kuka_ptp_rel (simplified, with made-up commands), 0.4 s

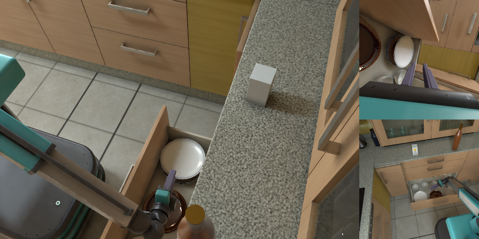R joints 5 52 297 63 -85 -40, 653 184 244, -14 90 -41, -6 40 91, 26. Torso joints 495. Camera 925 -249 1457, -24 48 -84, 93 36 -6

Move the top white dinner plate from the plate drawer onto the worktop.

SET_torso({t1 -40.1})
